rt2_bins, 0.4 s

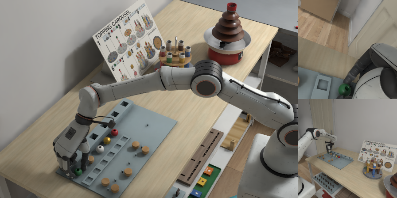R 756 314 30, -9 3 -100, 39 92 0, 13, tips 22 43 177, 22 92 179, 9 62 105, -14 57 94, -31 56 84. Base. Camera 115 1178 1290, 29 -70 -66, -92 -38 0

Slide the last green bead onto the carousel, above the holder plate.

0 128 128 136 128 128 128 255 128 134 126 129 122 127 128 128 123 128 128 124 129 129 125 128 128 128
